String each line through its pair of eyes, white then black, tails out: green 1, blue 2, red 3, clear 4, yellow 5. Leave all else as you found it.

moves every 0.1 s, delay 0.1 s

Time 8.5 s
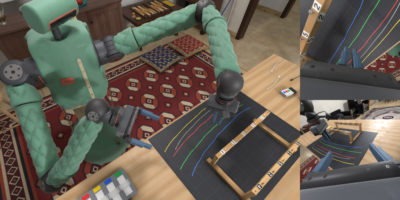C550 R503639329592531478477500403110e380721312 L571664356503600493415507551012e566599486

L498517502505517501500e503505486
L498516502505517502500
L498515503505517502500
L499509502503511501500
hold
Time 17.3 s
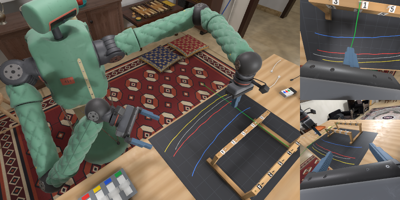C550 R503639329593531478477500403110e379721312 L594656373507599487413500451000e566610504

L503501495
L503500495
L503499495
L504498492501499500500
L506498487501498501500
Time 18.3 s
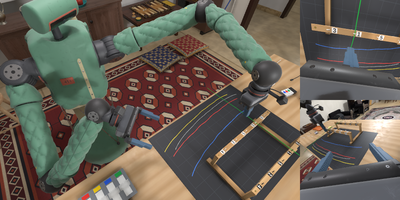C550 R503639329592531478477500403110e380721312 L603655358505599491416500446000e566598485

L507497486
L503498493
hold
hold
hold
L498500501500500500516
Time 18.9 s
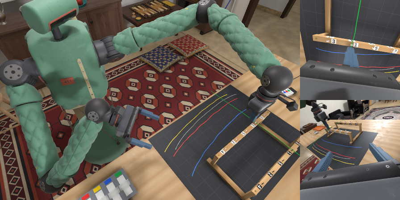C550 R503639329592531478477500403110e380721312 L606655353505600492417500445000e566596479

hold
hold
hold
L499496500499499499500
L499491498496498497500
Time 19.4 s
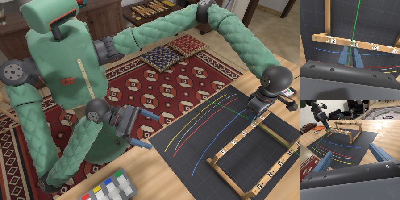C550 R503639329592531478477500403110e380721312 L606654353505600492417500445016e565595479

L502488494493498495500
L506490490491498493500
L508494486490498493500
L509500485490498493500
L508506488492498494500
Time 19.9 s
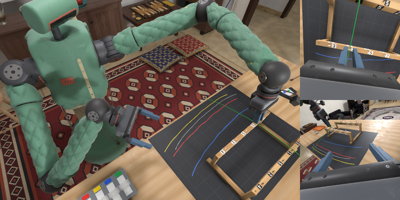C550 R503639329593531478477500403110e380721312 L609651348516596478419500441016e565596482

L504512494494498495500
L501511499496499497500
L499506501e503507496
hold
hold
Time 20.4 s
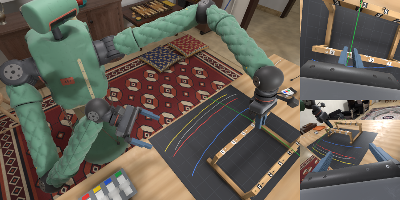C550 R503639329593531478477500403110e380721312 L611655346520594473420500440016e566599484

hold
hold
hold
L499500501500500500484
hold
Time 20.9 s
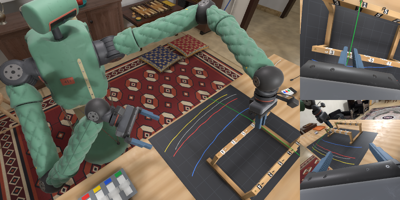C550 R503639329593531478477500403110e380721312 L611655346520594473420500440016e566599484

hold
L498499500
hold
L503499494501500500500
L512500483502500501500
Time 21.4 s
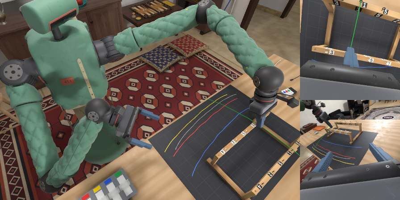C550 R503639329592531478477500403110e380721312 L611655345520594473420500440000e566598482

L517500474503500502500
L519501471503500502500
L519500473502500502500
L519499474502500502500e498502450
L519499474503500501500e497505448
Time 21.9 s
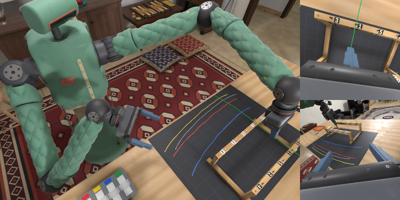C550 R503639329593531478477500403110e380721312 L622655331516596478420500440000e565594462

L519500472503500501500
L513500479502500501500
L506500490
hold
hold
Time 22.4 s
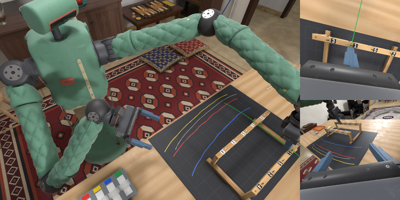C550 R503639329593531478477500403110e380720312 L628655323514597481420500440000e564595448

hold
hold
hold
L499500500
hold
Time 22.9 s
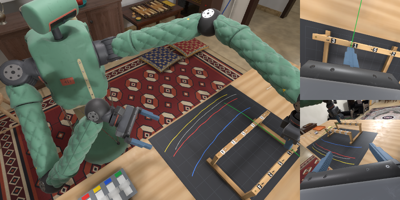C550 R503639329593531478477500403110e380721312 L628655323515597481420500440000e564595448

hold
hold
L498499501500500500512
hold
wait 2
L498496501500501499500
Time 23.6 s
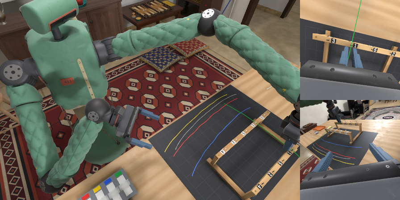C550 R503639329593531478477500403110e380721312 L628655323514597481420500440012e564595448

L496483504498505497500
L492472507498510495500
L484475512500515494500
L476486514502517494500
L472496517504518494500e503502517
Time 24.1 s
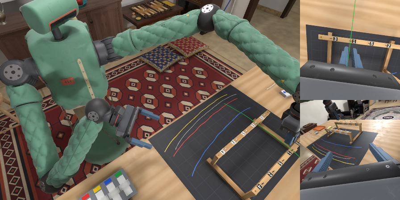C550 R503639330593531478477500403110e380721312 L624646326518596477412505454012e563591457

L470500518505519495500
L470501518505518495500
L469499517504518495500
L469499517504518495500
L468499518505519495500
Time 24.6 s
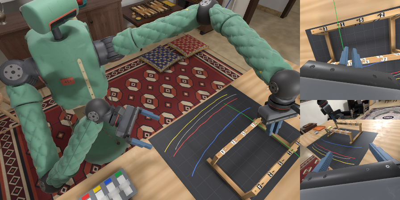C550 R503639329593531478477500403110e380721312 L609646334520596478403517485012e564591470

L469500518505518495500e502504514
L470500518505518495500e502506513
L470500518505518495500
L469501518505518495500
L470500517505518495500
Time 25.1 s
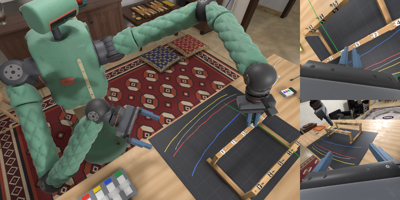C550 R503639329593531478477500403110e380721312 L594646343522595479405526518012e564593481

L471502516505518496500
L475506514505517497500
L479514512506517499500e503508501
L484523509508516503500e504508494
L489529506510515507500e505508486
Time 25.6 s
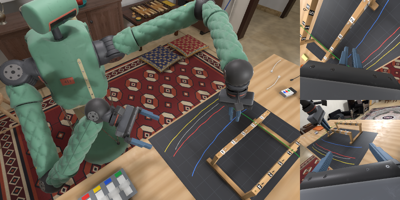C550 R503639329593531478477500403110e380721312 L581650350521596481417528549012e565597487

L493534504511514509500
L495536503511514509500
L496537503510514509500
L497533503509512508500
L497520503506507505500
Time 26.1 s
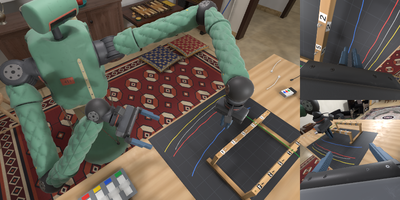C550 R503639329592531478477500403110e380721312 L579668352503600497430505572012e567600479

L498507502
L498500501500501500500
hold
hold
L499509500
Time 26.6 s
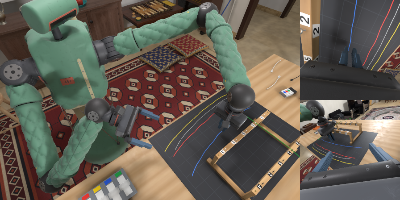C550 R503639329593531478477500403110e380721312 L579671352500600500434500575012e567600478

L500517500
L500522500e503508491
L499520500e503508491
L499517501e503508492
L499511501e501503492
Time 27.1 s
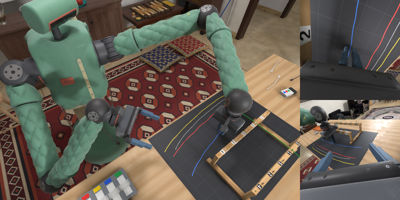C550 R503639329592531478477500403110e380721312 L579680352500600500434500575012e568603476

Le501502492
hold
L499501500
hold
L499501500500500500488
